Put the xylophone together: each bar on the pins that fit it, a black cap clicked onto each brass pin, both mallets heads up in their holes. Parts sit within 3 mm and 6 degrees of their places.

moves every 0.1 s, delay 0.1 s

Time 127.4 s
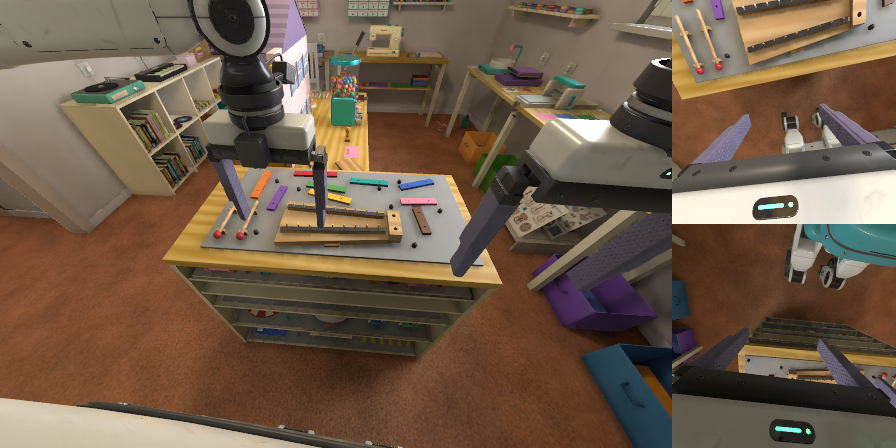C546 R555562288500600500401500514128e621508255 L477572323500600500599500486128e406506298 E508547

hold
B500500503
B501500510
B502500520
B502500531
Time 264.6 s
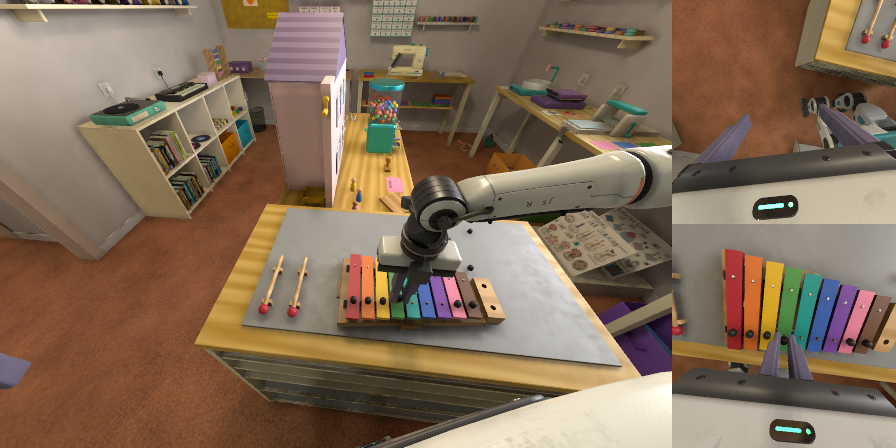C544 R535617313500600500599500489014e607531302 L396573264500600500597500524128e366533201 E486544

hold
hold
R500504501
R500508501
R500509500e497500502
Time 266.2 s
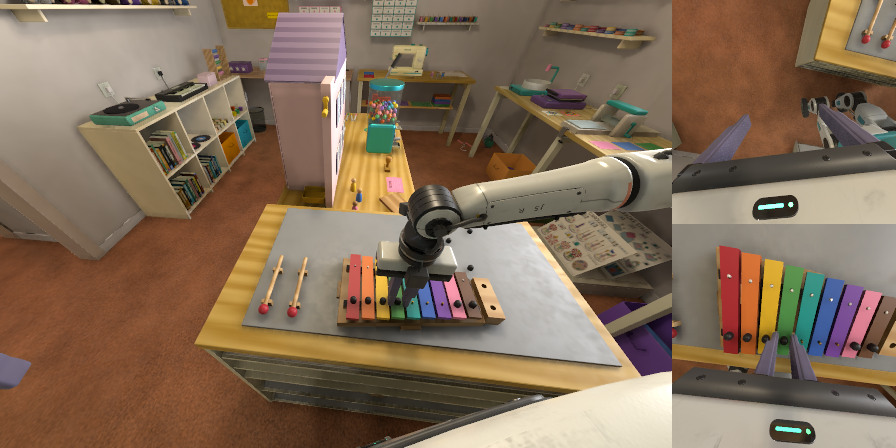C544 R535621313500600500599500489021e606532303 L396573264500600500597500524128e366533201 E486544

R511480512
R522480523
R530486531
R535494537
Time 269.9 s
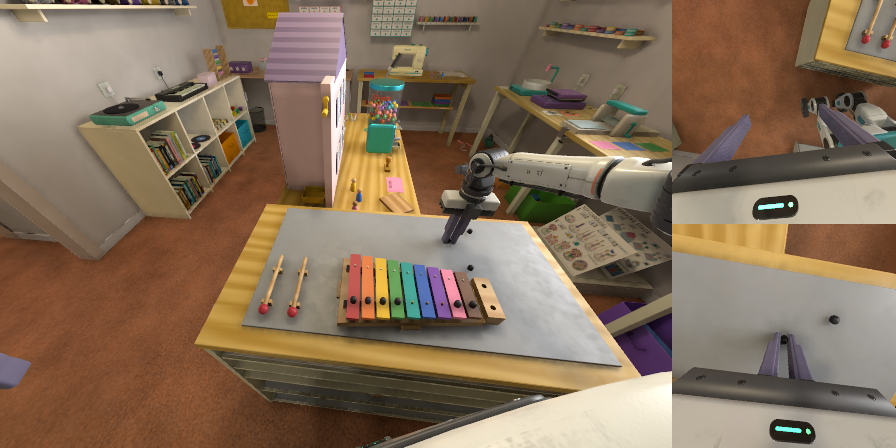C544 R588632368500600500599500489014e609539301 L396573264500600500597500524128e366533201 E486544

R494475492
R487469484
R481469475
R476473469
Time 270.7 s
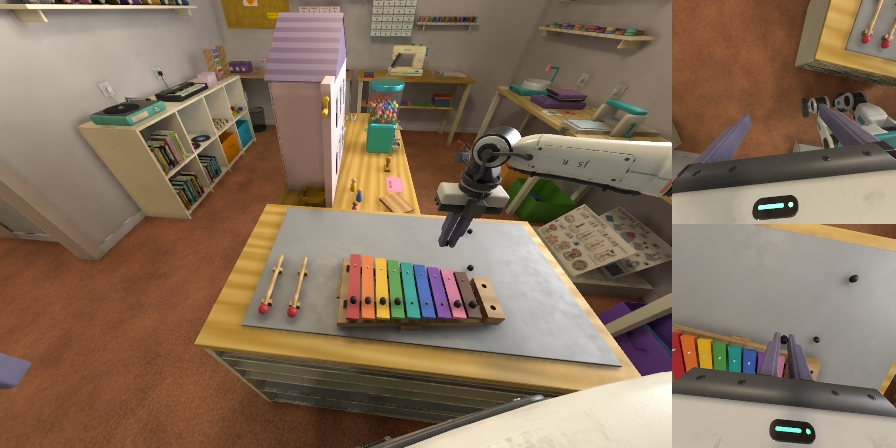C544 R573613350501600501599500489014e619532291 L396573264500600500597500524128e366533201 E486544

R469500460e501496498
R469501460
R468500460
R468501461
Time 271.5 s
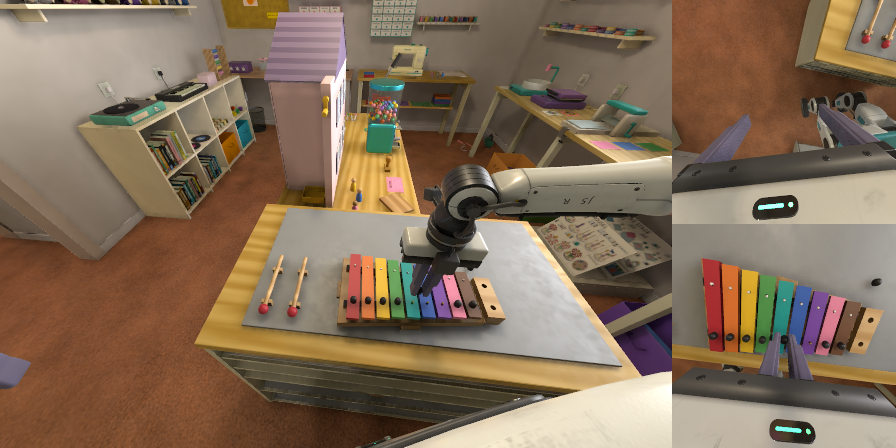C544 R545614314500600500599500489014e616531294 L396573264500600500597500524128e366533201 E486544

R496506495
R499502498
hold
hold
R500504500
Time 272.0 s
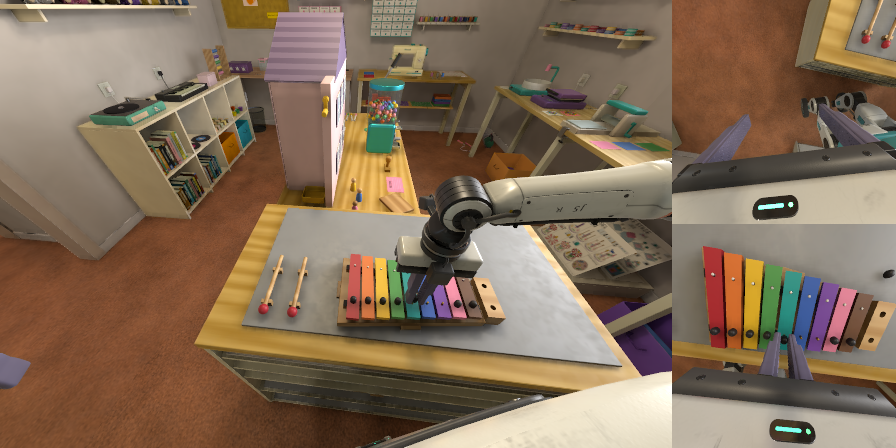C544 R543617312500600500599500489014e615532295 L396573264500600500597500524128e366533201 E486544

R500508500e498498502
R500509501e498499502
R500507501500500500510
R500504500500500500507
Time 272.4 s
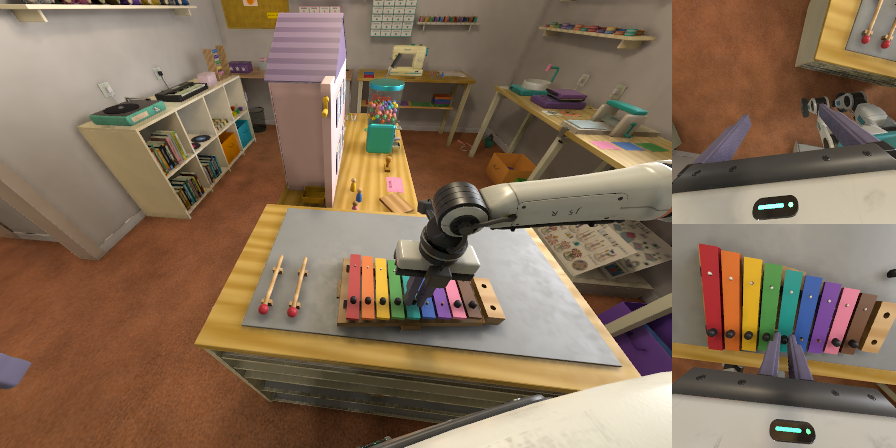C544 R543619312500600500599500489014e614532296 L396573264500600500597500524128e366533201 E486544

hold
hold
hold
hold
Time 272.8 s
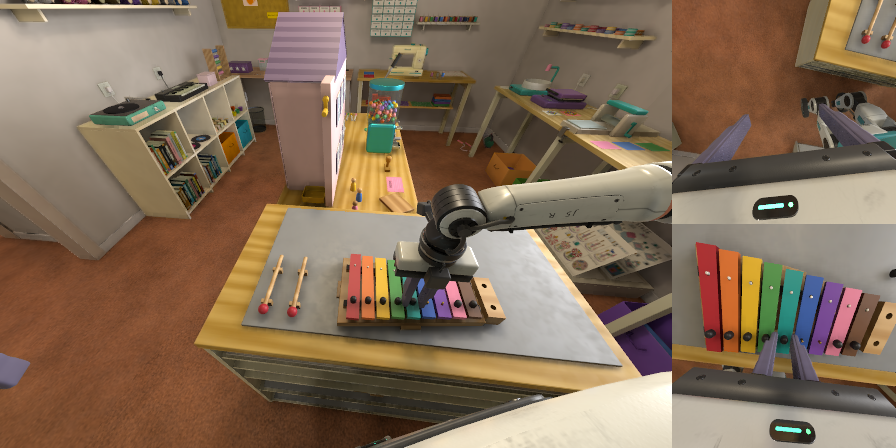C544 R543620312500600500599500489022e614532296 L396573264500600500597500524128e366533201 E486544

hold
hold
R500493500
R502485501500500500509
R510481509
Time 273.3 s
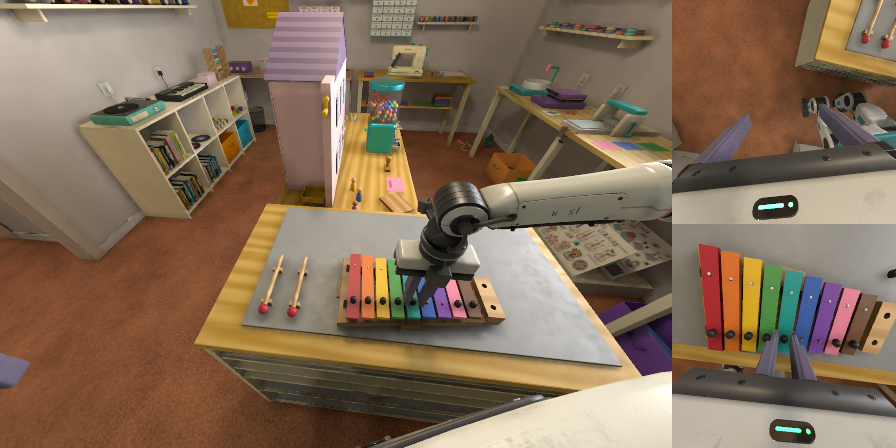C544 R543618312500600500599500489021e614532296 L396573264500600500597500524128e366533201 E486544

R519480520
R528486528
R533493533
R535498535
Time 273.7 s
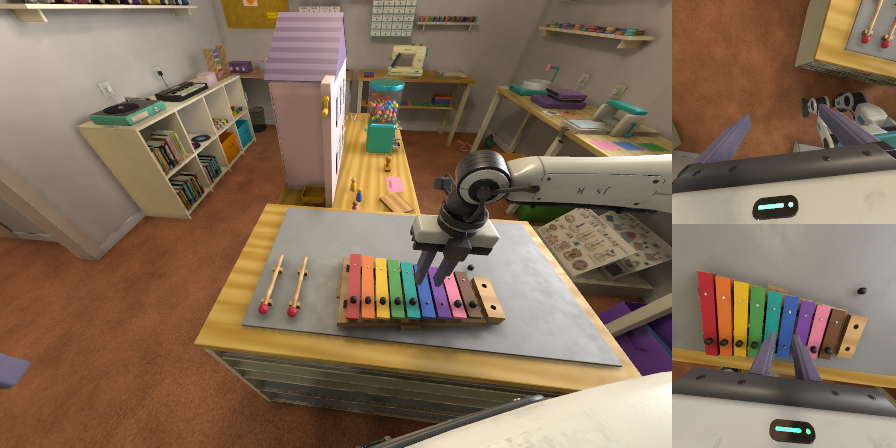C544 R553611322500600500599500489030e619531290 L396573264500600500597500524128e366533201 E486544

R536499536
R536500536
R535500536e501497498
R535500536
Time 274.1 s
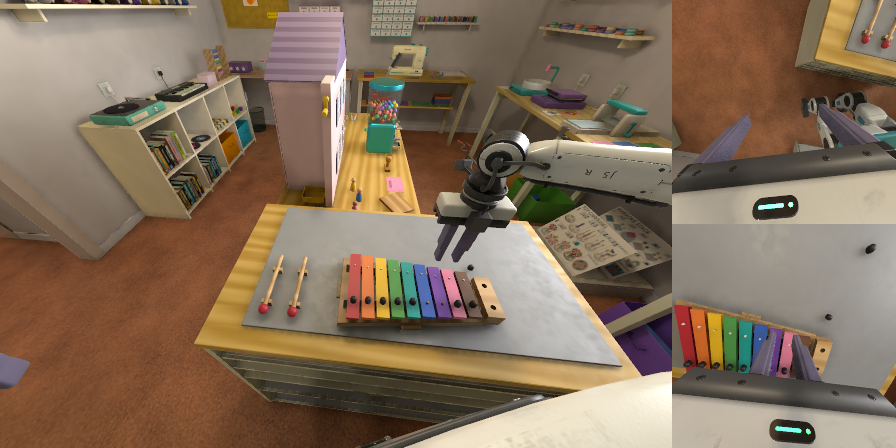C544 R569610338500600499599500489030e622532286 L396573264500600500597500524128e366533201 E486544

R535500536
R536501536
R536500536
R535500536
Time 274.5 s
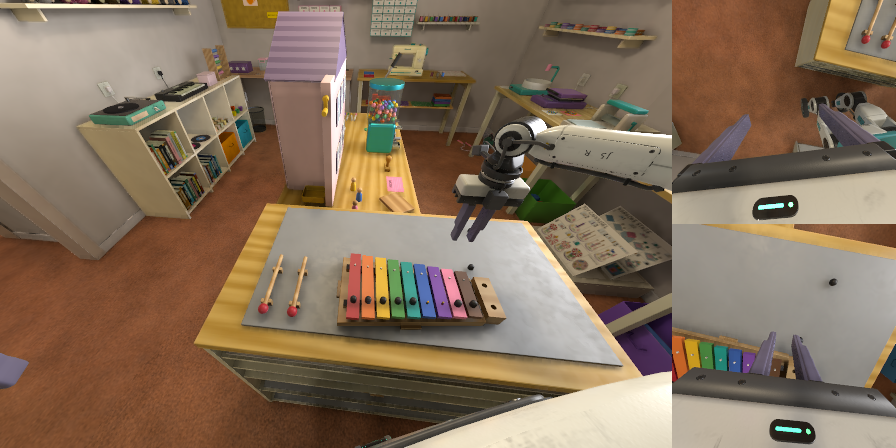C544 R585610354500600499599500489030e621531288 L396572264500600500597500524128e365533201 E486544

R535502536
R534507535
R533514534
R528522529
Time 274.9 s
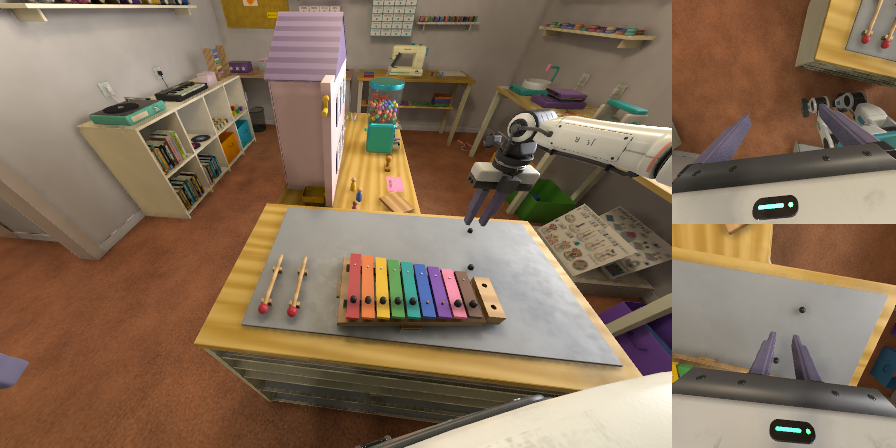C544 R601612369499600499599500489030e615532295 L396572264500600500597500524128e366533201 E486544

R522527523
R513525515
R505519507
R501510503
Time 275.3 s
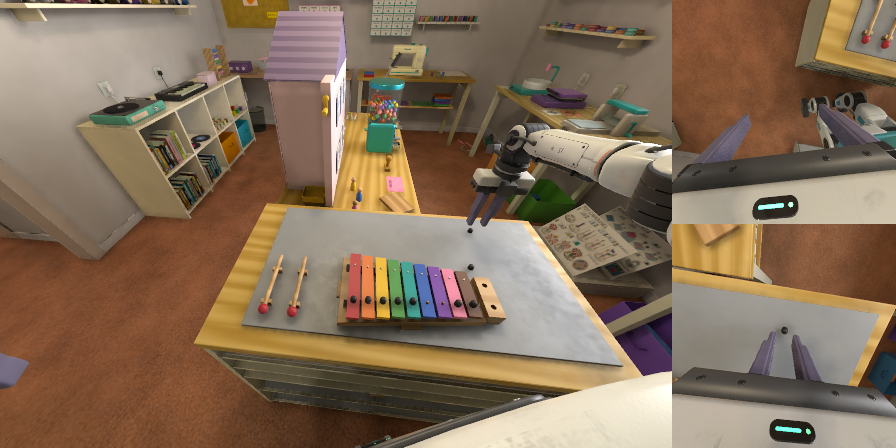C544 R610623377500600499599500489030e604539304 L396572264500600500597500524128e366533201 E486544

R500503501
hold
hold
R500508501
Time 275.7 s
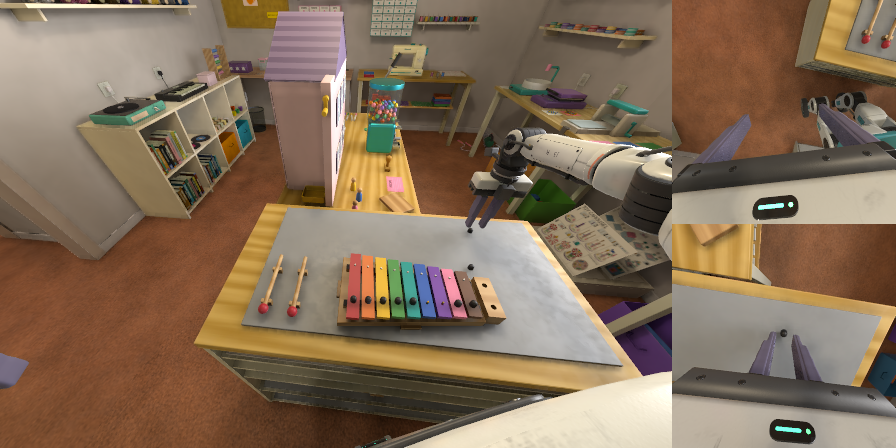C544 R610624378500600500599500489030e603541305 L396572264500600500597500524128e366533201 E486544

R499516502
R499518502
R500515501
R500508500
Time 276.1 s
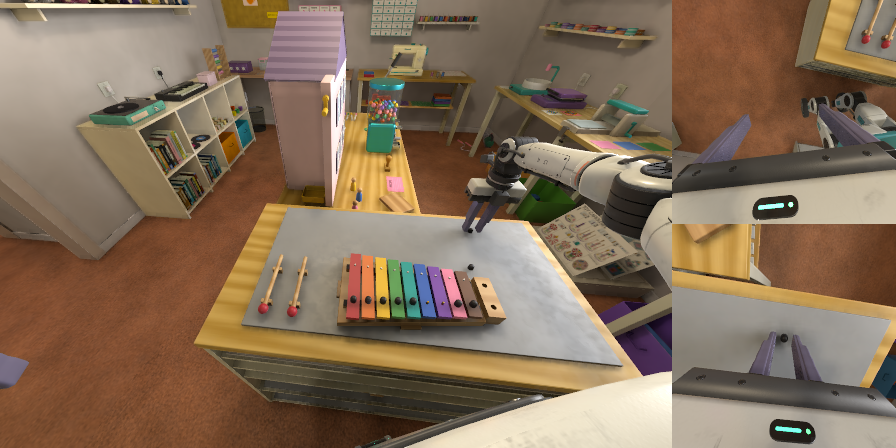C544 R610630378500600500599500489030e601544306 L396572264500600500597500524128e366533201 E486544

hold
hold
R500500500500500500470
hold
hold
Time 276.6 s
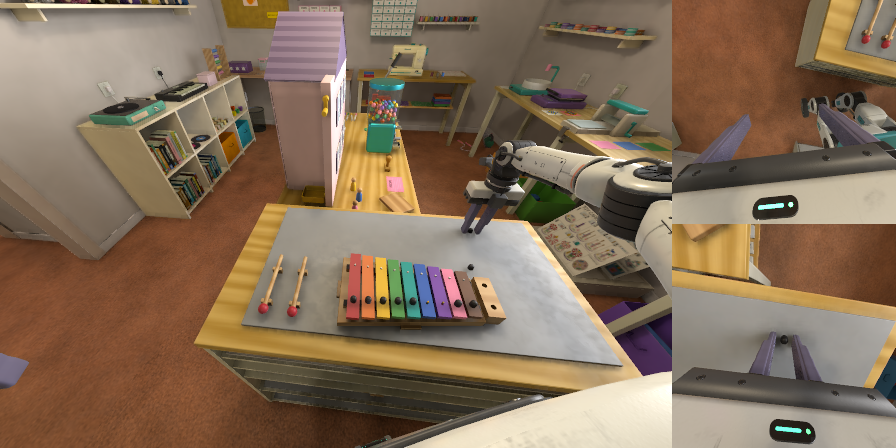C544 R610632378500600500599500489030e600545306 L396572264500600500597500524128e366533201 E486544

hold
hold
hold
R500492500
R499483499
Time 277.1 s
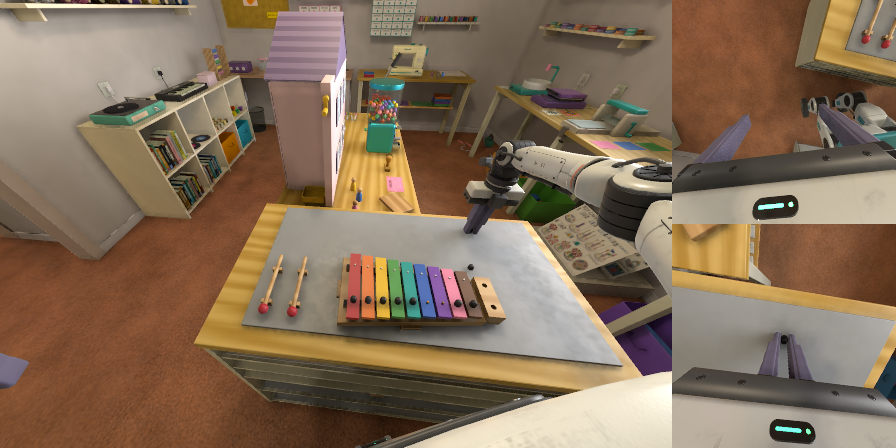C544 R609632378500600500599500489014e600545307 L396572264500600500597500524128e366533201 E486544

R493473491
R485468482e528473480 Le500499500
R478468473
R472474467
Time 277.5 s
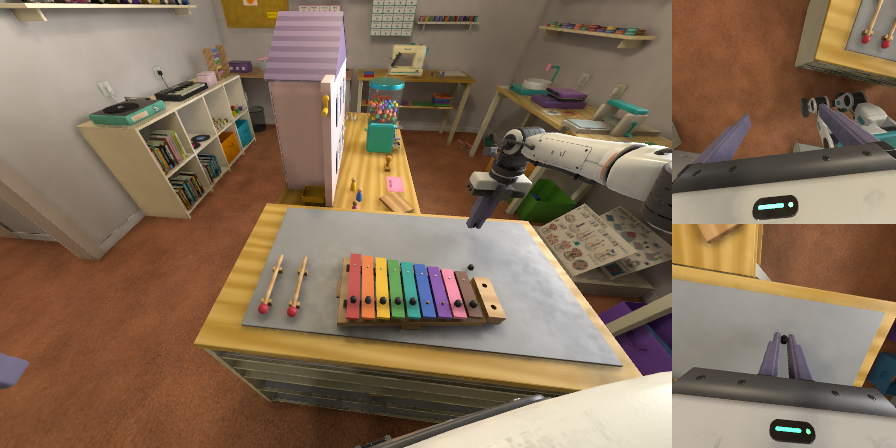C544 R606621375501600500599500489014e609537301 L396573264500600500597500524128e365533201 E486544

R468484463
R466492460
R465497459
R465499459
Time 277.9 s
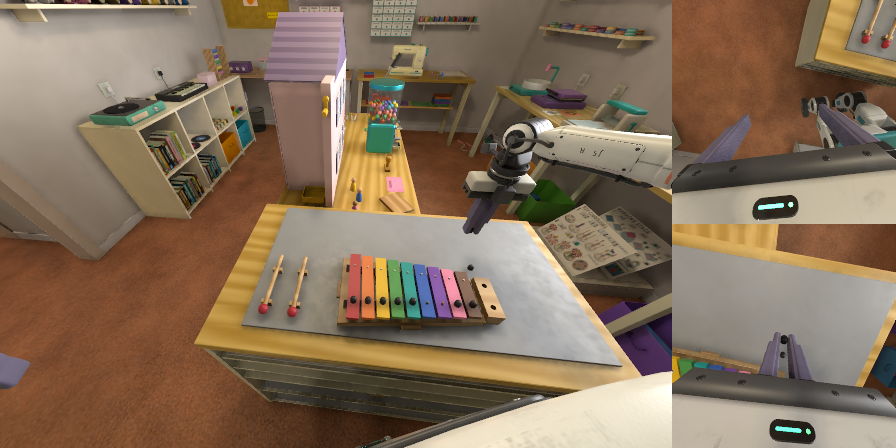C544 R593613359501600501599499489014e620532290 L396573264500600500597500524128e366533201 E486544

R465501459
R465501460
R465500460
R465500459e502498497
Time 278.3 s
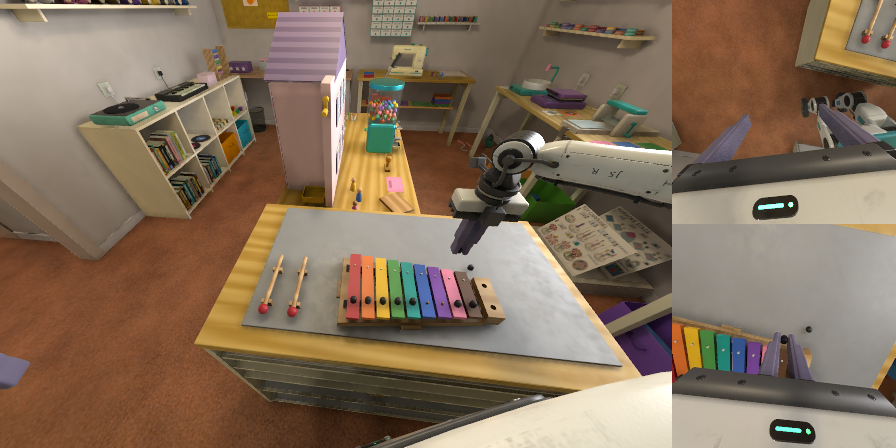C544 R577613341500600501599500489014e624533284 L396573264500600500597500524128e366533201 E486544

R465501459e499496501
R466501460
R467502462
R470504466
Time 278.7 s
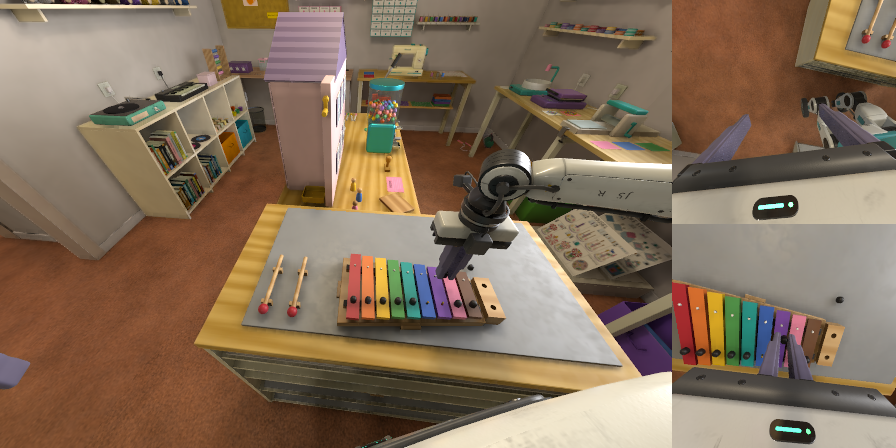C544 R562613323501600501599500489014e624532284 L396573264500600500597500524128e366533201 E486544

R480507476
R489509487
R495507494
hold
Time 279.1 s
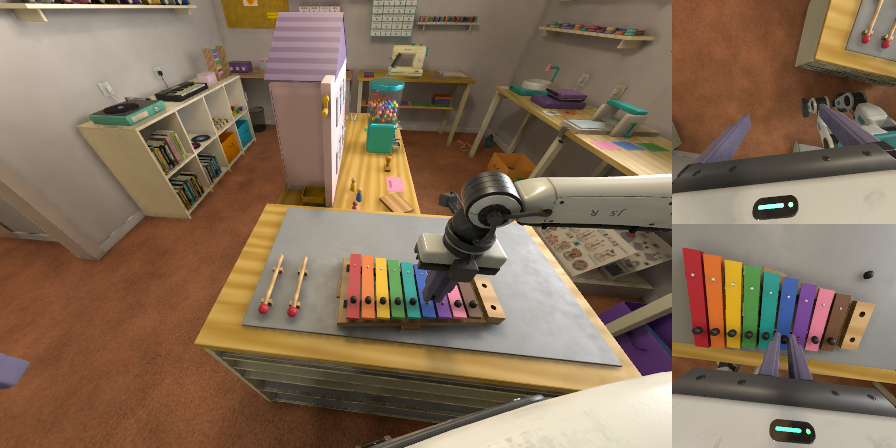C544 R552616312500600500599500489014e621532288 L396573264500600500597500524128e366533201 E486544

hold
hold
R500504500
R500508500
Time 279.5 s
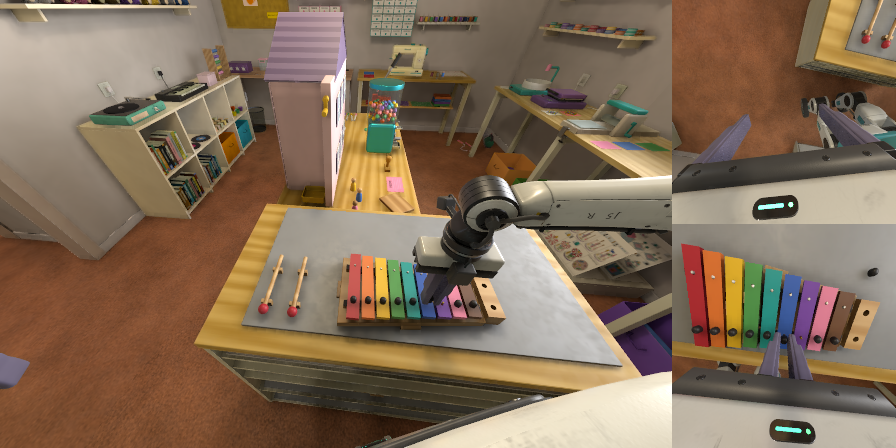C544 R552616312500600500599500489014e621533288 L396573264500600500597500524128e366533201 E486544

R500509500
R500508500500500500510
R500505500500500500507
hold
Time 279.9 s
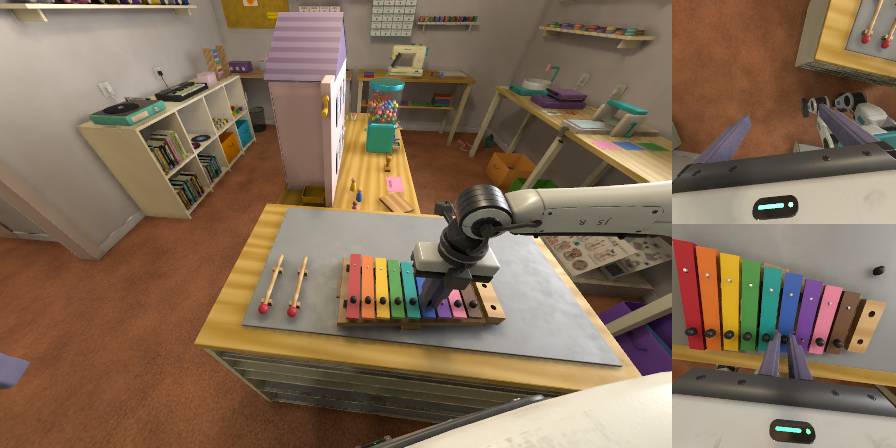C544 R552620312500600500599500489014e621534289 L396573264500600500597500524128e366533201 E486544

hold
hold
hold
R500492500
R503483502500500500509
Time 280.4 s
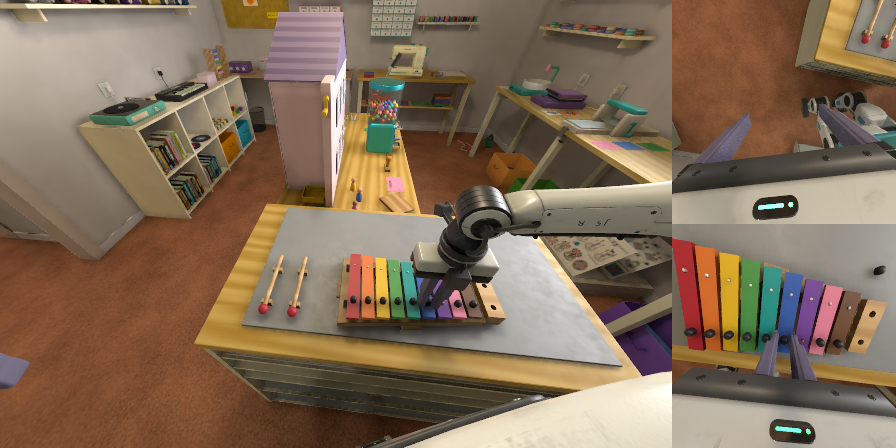C544 R552620312500600500599500489021e621534289 L396573264500600500597500524128e366533201 E486544

R513479510
R525480518
R535487525
R541494530e512502481
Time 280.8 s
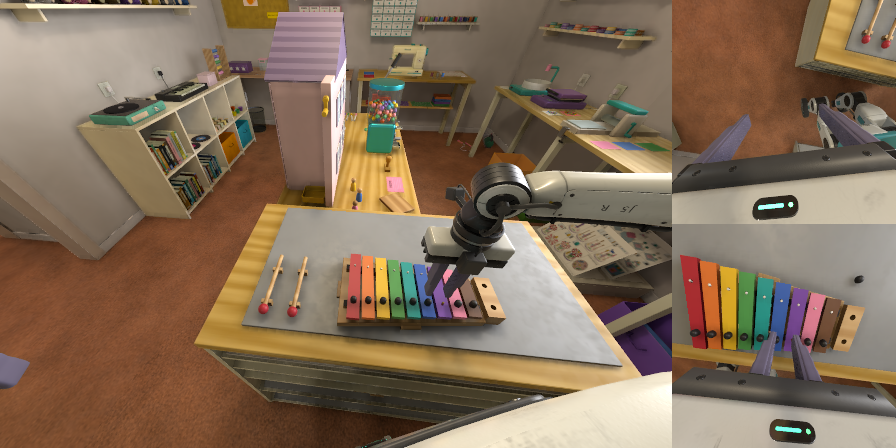C544 R558612316500600500599500489030e624533283 L396573264500600500597500524128e366533201 E486544

R543498532e509500484
R543501532
R543506531501500499500
R541512530
